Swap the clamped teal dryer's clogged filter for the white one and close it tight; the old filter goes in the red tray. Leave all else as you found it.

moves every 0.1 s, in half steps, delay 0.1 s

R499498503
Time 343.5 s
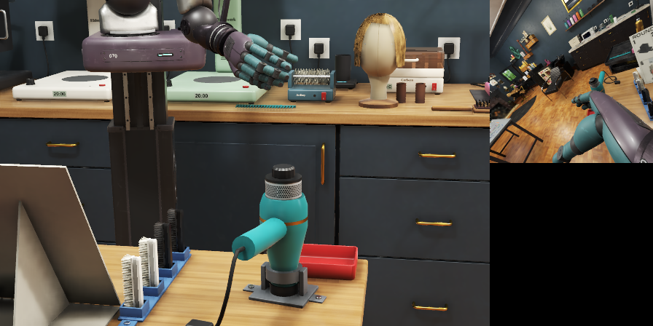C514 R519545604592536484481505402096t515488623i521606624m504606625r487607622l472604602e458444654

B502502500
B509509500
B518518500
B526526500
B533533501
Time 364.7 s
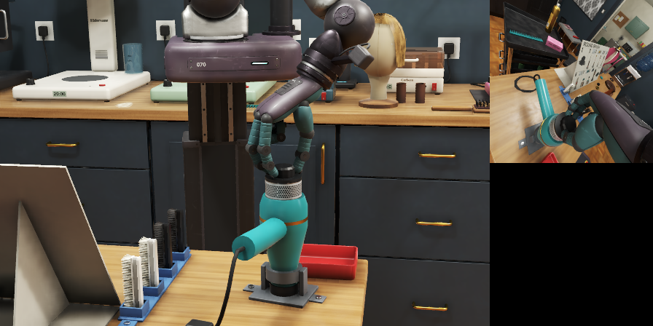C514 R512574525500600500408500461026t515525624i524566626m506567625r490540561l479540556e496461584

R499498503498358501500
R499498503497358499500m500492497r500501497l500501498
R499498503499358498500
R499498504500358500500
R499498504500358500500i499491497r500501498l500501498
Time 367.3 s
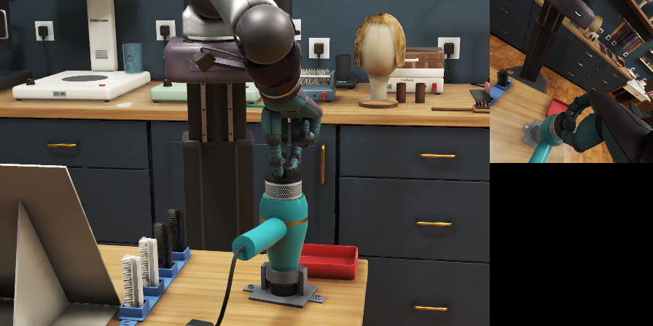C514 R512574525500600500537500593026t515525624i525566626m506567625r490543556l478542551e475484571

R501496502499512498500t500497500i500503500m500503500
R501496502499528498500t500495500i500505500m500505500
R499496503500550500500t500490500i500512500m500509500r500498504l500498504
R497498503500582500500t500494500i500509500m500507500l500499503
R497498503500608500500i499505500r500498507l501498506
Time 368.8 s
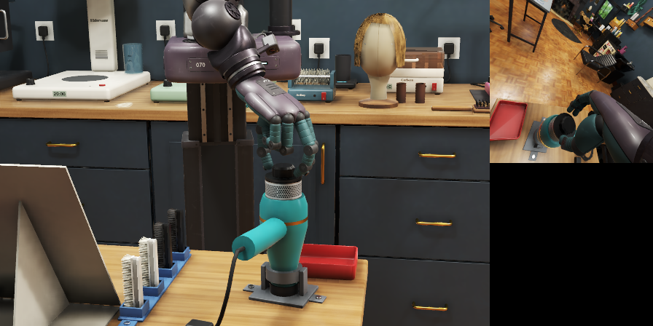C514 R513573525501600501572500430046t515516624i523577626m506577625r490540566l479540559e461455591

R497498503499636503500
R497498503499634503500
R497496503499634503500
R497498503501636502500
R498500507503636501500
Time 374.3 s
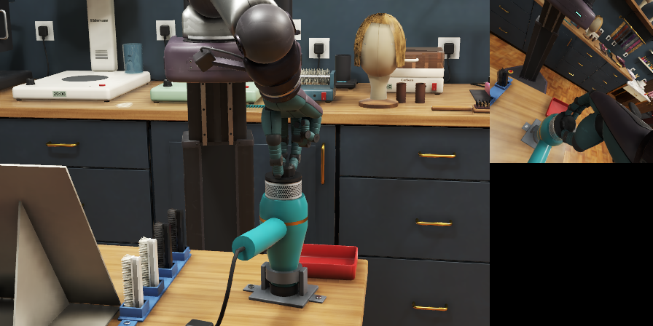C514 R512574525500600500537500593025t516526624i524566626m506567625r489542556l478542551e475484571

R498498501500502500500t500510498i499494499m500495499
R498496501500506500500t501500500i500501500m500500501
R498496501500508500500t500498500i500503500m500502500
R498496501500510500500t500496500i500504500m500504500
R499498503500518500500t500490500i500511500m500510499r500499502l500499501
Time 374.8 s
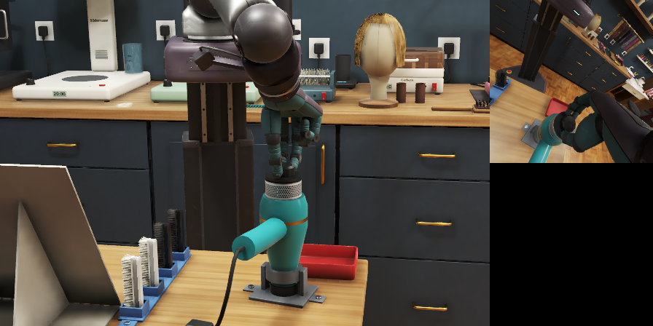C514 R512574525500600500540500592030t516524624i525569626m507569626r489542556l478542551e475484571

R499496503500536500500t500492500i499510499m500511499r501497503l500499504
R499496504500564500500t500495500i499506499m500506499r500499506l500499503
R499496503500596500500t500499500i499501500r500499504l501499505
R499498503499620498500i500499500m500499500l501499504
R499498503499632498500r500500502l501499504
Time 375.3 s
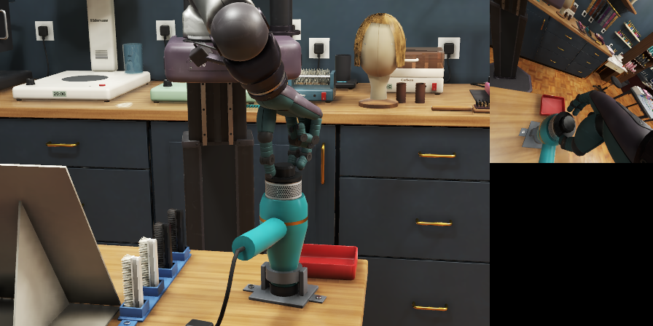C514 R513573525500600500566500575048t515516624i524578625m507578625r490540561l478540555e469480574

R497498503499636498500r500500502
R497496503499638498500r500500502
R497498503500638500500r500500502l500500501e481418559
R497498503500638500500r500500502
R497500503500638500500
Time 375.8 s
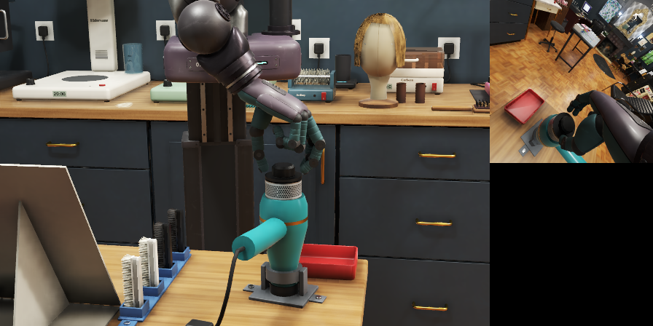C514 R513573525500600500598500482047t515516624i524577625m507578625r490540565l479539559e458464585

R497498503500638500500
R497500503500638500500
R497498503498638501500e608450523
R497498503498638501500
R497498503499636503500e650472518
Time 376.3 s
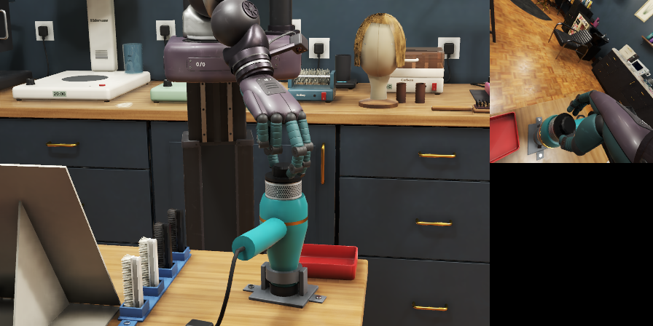C514 R513573525501600501540500408047t515516624i524577625m507578625r490540566l478539560e468451592

R496498501499634503500
R497498503499634503500
R498498507501636502500
R499500509503636501500
R503502510502638499500
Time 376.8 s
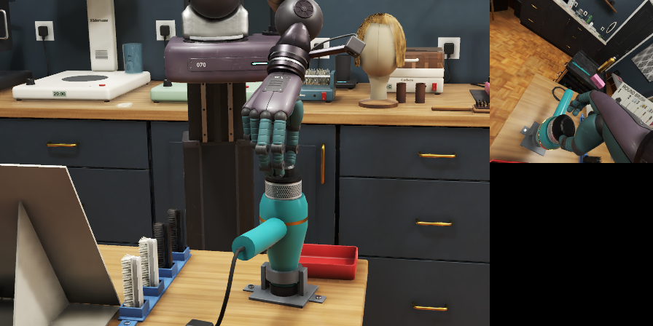C514 R512573524501600499448499414047t515516624i524577625m507578625r490540566l478539560e492449593

R503502510502638499500
R504502507502638499500
R504502505504636499500
R504502505504636499500
R503502503502636499500
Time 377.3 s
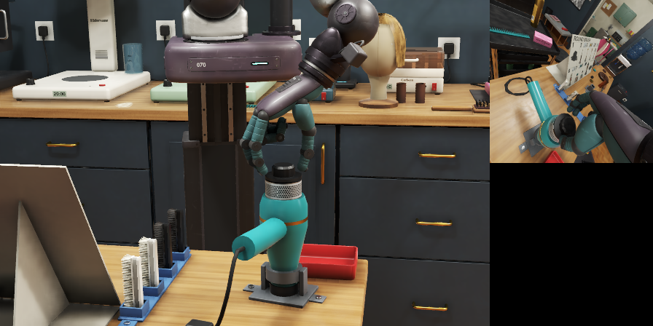C514 R512573525500600499400500495047t515516624i524577625m507578625r490540566l478539560e500461585

R503502503502626499500
R501500502502604499500e483570459
R499500503502572499500
R499500503502540499500
hold
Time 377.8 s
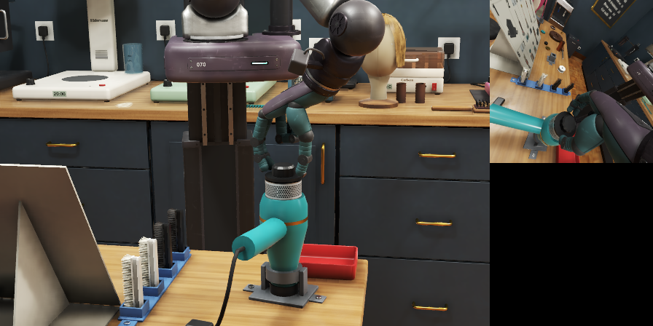C514 R512574525500600500424500565047t515516624i524577625m507578625r490540566l478539560e499476576

hold
hold
hold
R496498501500494500500t500511500i500490500m500490500
R496498501498486501500t500512500i500488500m500488500
R497498503498474501500t500512500i500488500m500488500
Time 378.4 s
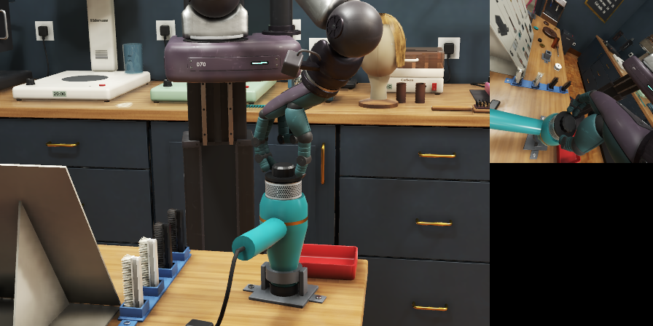C514 R513574525500600500426500568043t515518625i524575625m507576625r490540566l478539560e499477575

R499498503500460500500t500501500i500499500m500499500
R499498503499440498500t500507498i499498499m500498498r500500499l501500499
R498498501500420500500t500515495i499495498m499495497r500500497l501500497
R499498503500396500500t499512496
R497498503500378500500t499513496i499493498m500493498r500500497l501500497
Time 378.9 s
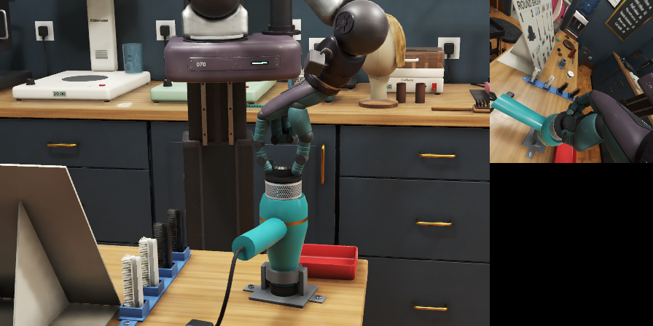C514 R512574525500600500409500541027t516526624i524568625m506568625r490540565l479539559e499472577

R497496503500364500500t499513497r500500497l501500497
R497496503498360501500t500514497i499493499
R499496503498358501500t500517496i499493499m500493498r500500497l500500498e468426550
R499496503498358501500t500519495i499492498m500492498r500501497l500500498
R498496501500358500500t500520495l500500498
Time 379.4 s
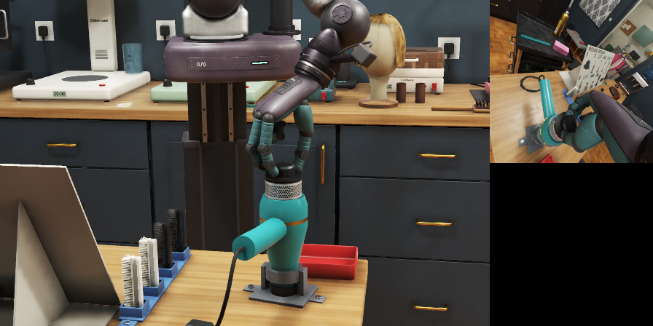C514 R512574525500600500412500452027t516525624i523566625m506567625r490540560l479539554e495457586

R498496501500358500500r500501498l500501498
R498496501500358500500t501521494r500501498
R497496503500358500500
R497498505500358500500
R495498504499360498500m499493497r499502499l500501499
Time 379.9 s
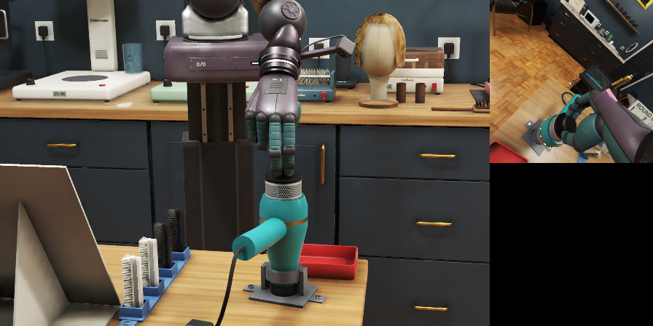C514 R513574525500600500493500400026t515524624i523565625m507566625r490541557l479540552e484449593

R494498502499360498500
R494496502499360498500e384556478
R496496499499358498500
R496496499499358498500
R496496499499358498500
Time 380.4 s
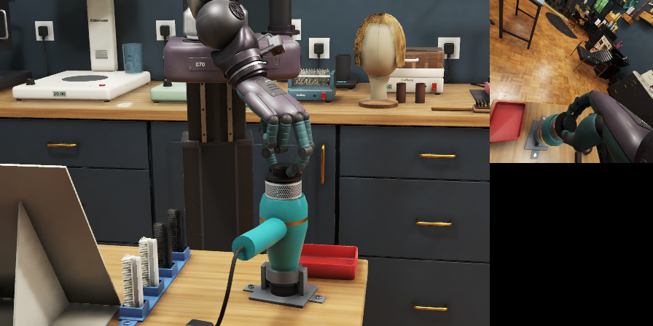C514 R513574525499600500580501441026t515525624i523566625m506567625r490543556l478541551e460456590

R497496497499358498500e505584442
R497498497499360498500
R499498498500360500500
R499498498500360500500
R499498498502364499500
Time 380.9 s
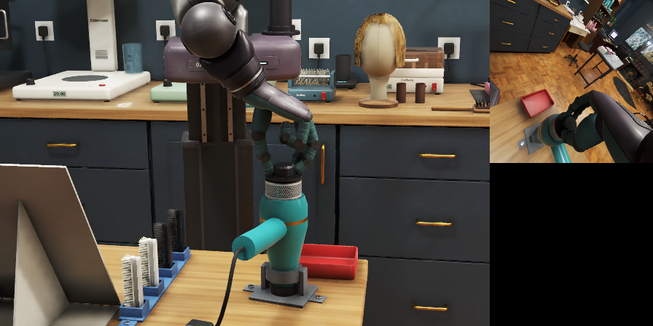C514 R512574525500600499593500536026t515526624i523566625m506567625r490543556l478541551e460472579

R499496498502388499500
R501494497503418501500
R502492499501448502500
R502494499500468500500
R501496502500482500500
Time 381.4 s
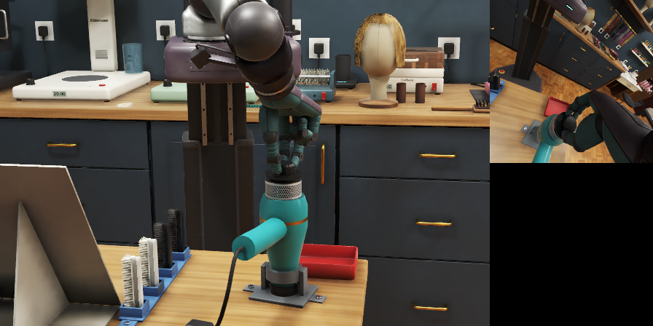C514 R512573525500600500544500590026t515526624i524566625m506568625r490543556l478541551e473483572

hold
Rt501513497i499495499m500494498l500501500
hold
hold
R500494500
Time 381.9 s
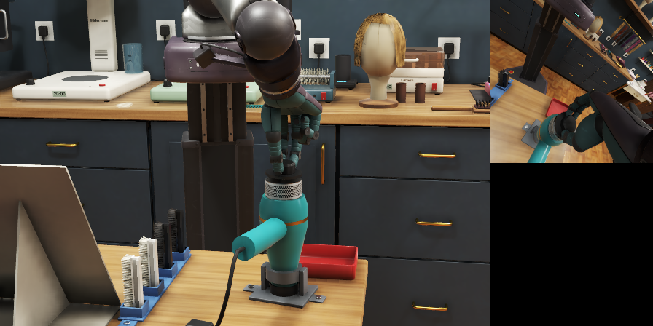C514 R512573525500600500537500593027t515526624i523567625m506568625r490543556l478542551e474484571

R500488500
R499478503
R497472505
R490470520500506500500
R481476540500512500500
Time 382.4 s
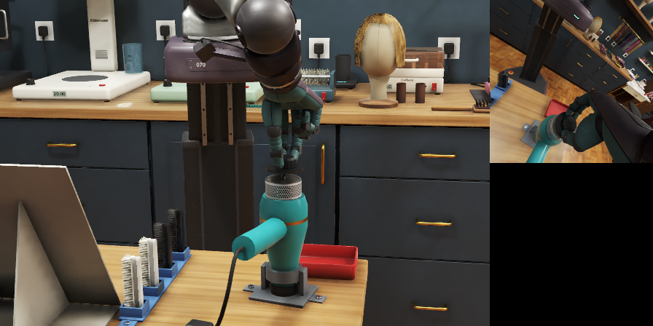C514 R512570525500600500537500593027t515526624i523567625m506568625r490543556l478542551e474483572

R466498565500520500500
R454524588500524500500
R450550600499528498500
R450564602499530498500t500515496i499493498m500492497
R455580596500530500500t500517495i499492498
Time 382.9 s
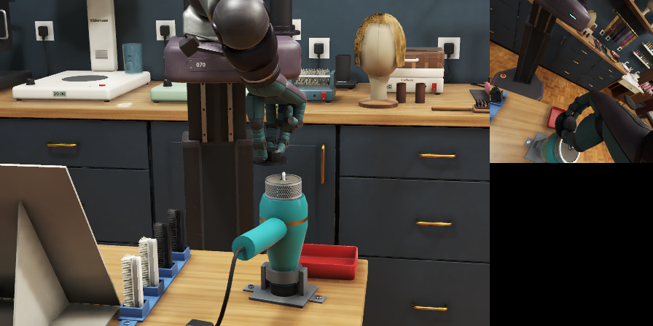C514 R507570536500600500547500588027t515526624i523567625m506568625r490543556l478542551e464472578

R459590584500530500500t501519495i499491498m500491497e454502513
R465604570500530500500
R473614555500530500500
R481620540500530500500m500490497
R488622527500528500500
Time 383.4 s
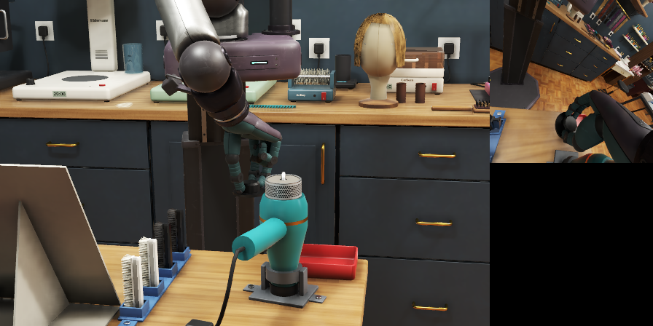C514 R499591554500600500566500575026t514526624i524566625m506568625r490543556l478542551e454473581

R492612515500526500500
R498600507499522498500
R499586504
R499576503
R499560503t502513497i499494498m500493497
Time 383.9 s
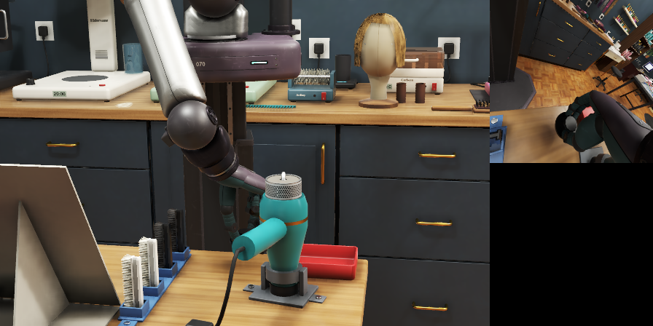C514 R497611557500600500577500563026t514526624i524566625m506568625r490543556l478542551e449489577

R501544502
R501526502
hold
hold
hold
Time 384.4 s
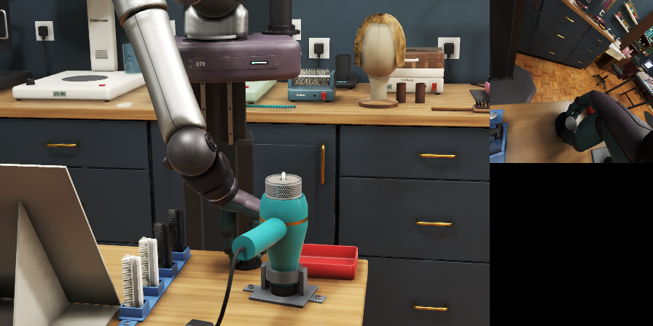C514 R497622557501600500578500562026t515526624i523566625m506568625r490543556l478542551e449496575

hold
hold
hold
R503500501
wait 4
R501498502t500507498i500497499m500497499
Rt499500500i500499500m500499500
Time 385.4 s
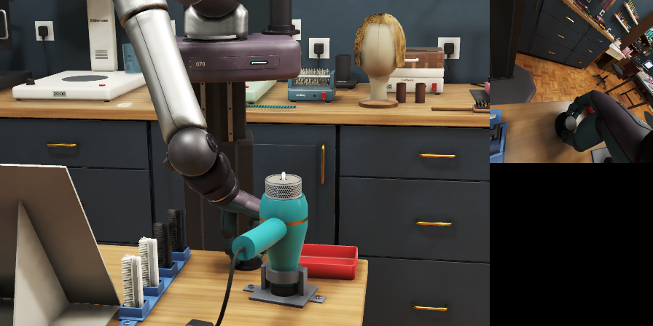C514 R497622557501600500578500562026t515526624i524566625m506568625r490543556l478542551e450496575

R500496500t500498500i500502500m500502500
R498494501t500496500i500504500m500504500
R499488503t501490500i500511500m500511500r500499502l500499501
R499478503t500479500i500522500m500522500r501497503l501498505
R501460502t500478500i500523500m500522500r500499505l500499503
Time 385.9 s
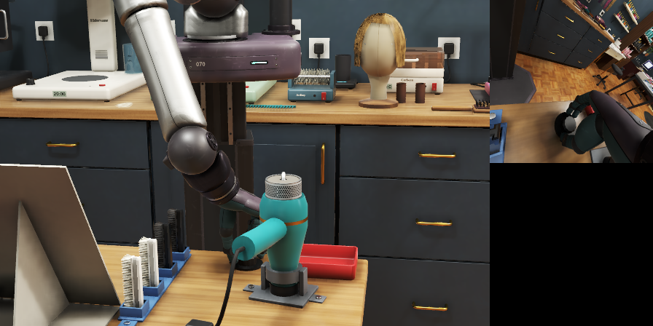C514 R497621557501600500578500562043t515518624i524575625m506576625r490542557l478542552e449496575

R500440500500502500500r500499503l501499505
R503420491497512497500r500500502e490436522
R509406481491522492500t500498500r500500502
R518396463488532489500r500500502l500500502
R524392450486536488500r500500502
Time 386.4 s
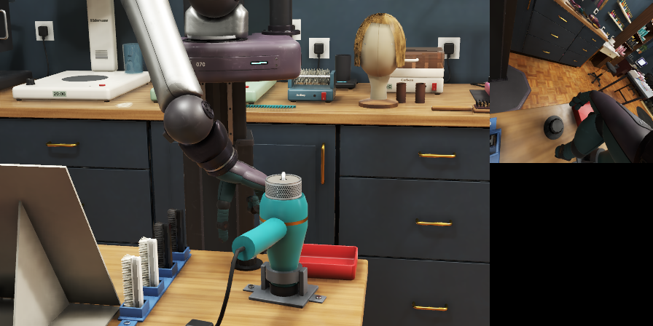C514 R498607555503600497583500556081t515498624i524594625m506595625r490541562l478540557e448486578

R529394440483538486500r500500502
R533396437483540486500r500500502
R536396434482540489500r500500502l501499501
R535398432482540489500r500500502
R536402434482538491500
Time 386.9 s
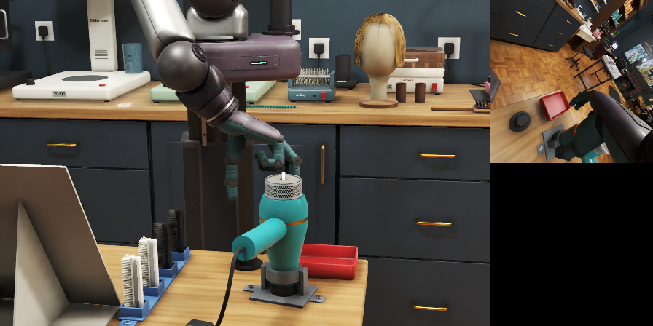C514 R505586541508598484595497532081t515498625i524594625m506595625r490541565l478539559e443472587

R535410437482536491500
R532424442483532493500
R528444449486526496500
R522470462489520497500
R515492474491514499500
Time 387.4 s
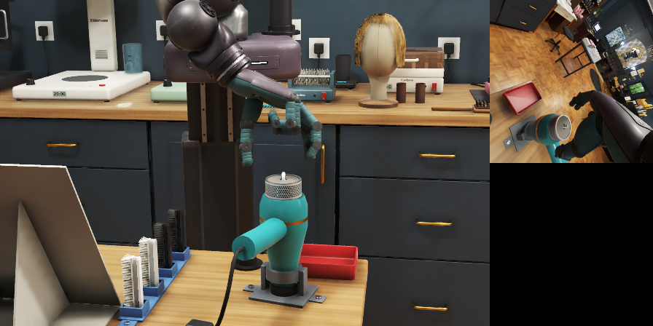C514 R511570528507595471599495510081t515498625i524594625m506595625r490541566l479539560e443463593

hold
R503504497497504499500
hold
hold
hold
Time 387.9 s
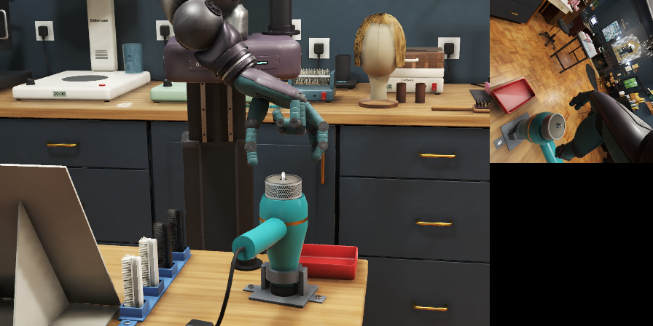C514 R513570526507595468600495505081t515498625i524594625m506595625r490541566l479539560e444464592

R499518503t500505500i500493500m500494500
R500536500t500511500i500487500m500488500e501524483
R500552500t500511500i500487500m500488500
R500554500t500511500i500487500m500488500
R501542502t500510500i500489500m500488500
R499526503t500510500i500495500m500495500
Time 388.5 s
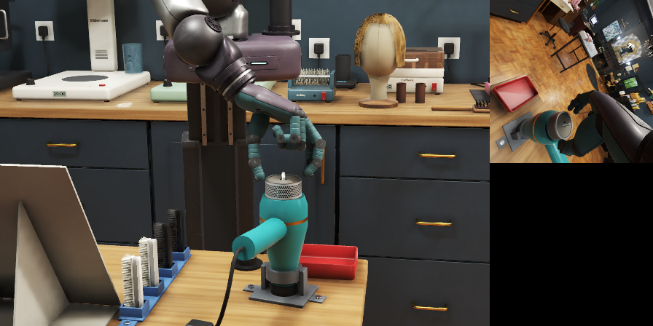C514 R513577525507595468600495505056t515510625i524580625m506582625r490541566l479539560e443469589

R499512503t500497500i500501500
Rt501503500i499498500m500499500
R499504503t502507499i499495499m500496499r500500498l500500498
Rt502512499i499493499m500495499r500500497l501500497
hold
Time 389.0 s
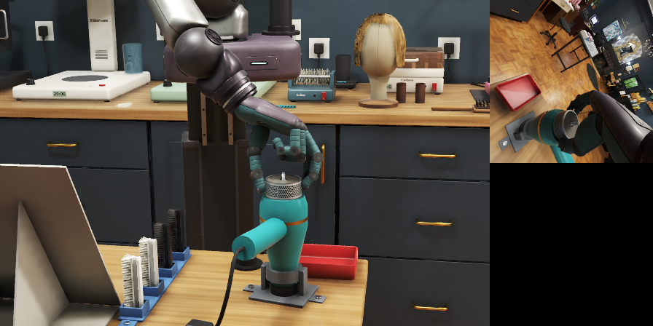C514 R513581525507595468600495505050t514512625i524577625m506577625r490541565l479539559e443471588

Rt501512499i500492500m500494499r500500497l501501497
Rr500500497
Rl500500498
Rt501513499i499493499r500500497l500500498
hold
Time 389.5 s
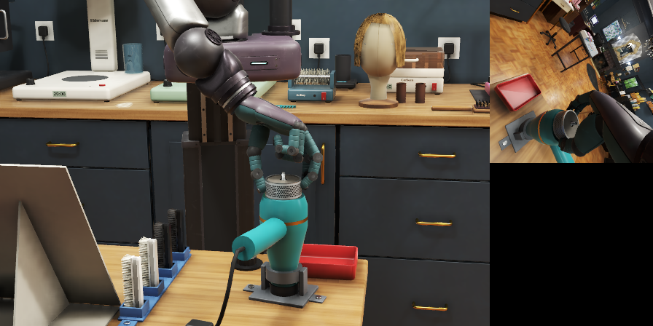C514 R513581525507594468600495505048t514512625i524576626m506576625r490541561l479540555e442471588

Rr500501497l500501498
hold
R501494502
R501482502r500501498l500501499
R501462502
R501440502
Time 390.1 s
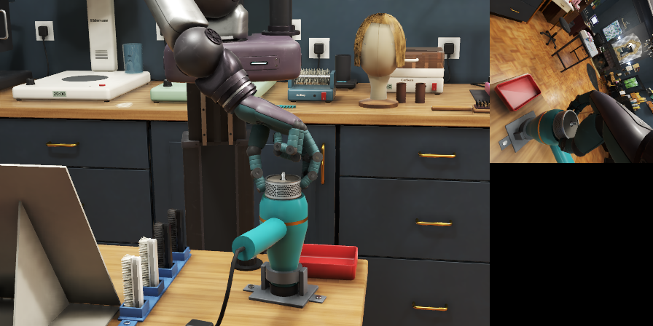C514 R513580525507595468600495505048t514512625i524576626m506575625r490541557l478541552e443471588

R487430511500506500500
R463430522500516500500
R436448537500528500500
R411478549500536500500
R404516553500540500500
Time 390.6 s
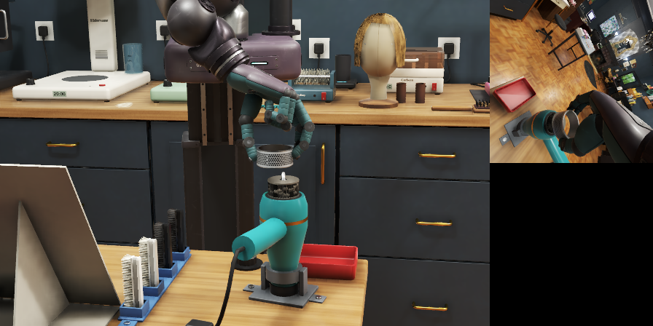C514 R508568528504594467600495498048t514512625i524576626m506575625r490542556l478541551e441460596

R407552552500540500500
R422580546500540500500
R438602536500540500500
R455614529500540500500
R467622521500540500500
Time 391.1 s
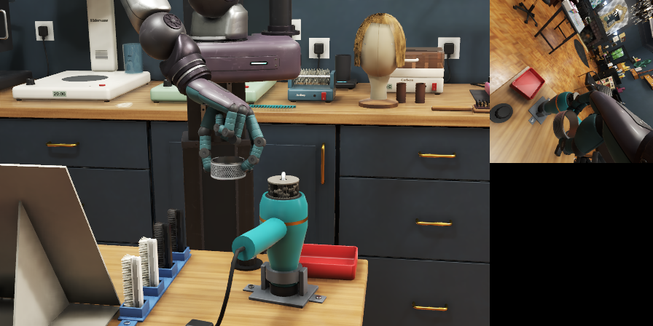C514 R491578537495594468595494470048t514512625i524576626m506575625r490542556l478541551e426466606

R476624516500540500500e428654498
R480624515500540500500e440668502
R485616513500538500500e451660509
R488604510501532502500e466648513
R494590506501524502500
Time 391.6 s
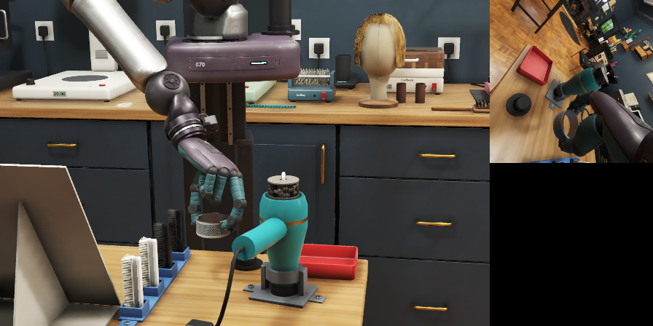C514 R484603541487595471583494444048t514512625i524576626m506575625r490542556l478541551e412497606

R497582505
R501568504498506501500
R501554504
R501536502
hold
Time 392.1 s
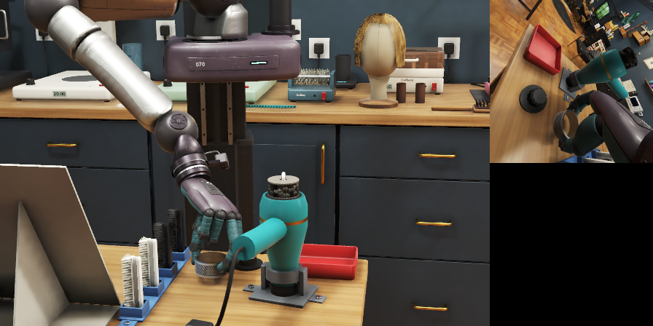C514 R484620541483595472577495436048t514512625i524576626m506575625r490542556l478541551e409518608

hold
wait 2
Rt501506500i500497500m500498500
R501498502t501500500i500500501m500499500
Rt500498500i500502500m500502500
R501496502t500496500i500504500m500504500
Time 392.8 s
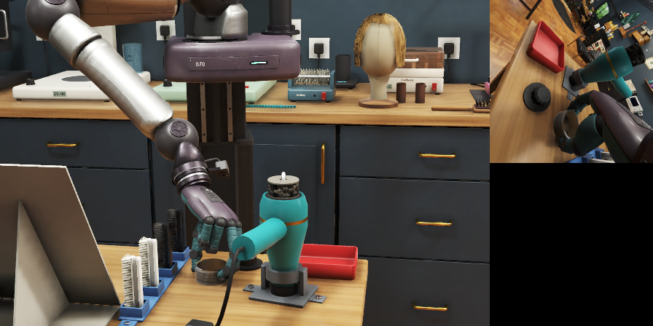C514 R484622541483594472577494436049t514512625i524576626m506576625r490542556l478541551e409520608

R501488502t500491500i500513499m500513500r500499502l500499502
R501478502t500489500i500514499m500514500r500499506l500499504
R501458502t501494500r500500505l500499503
R501440502t501499500i500504500r500499503l501498503
R504416501500494500500r500500502l501498503
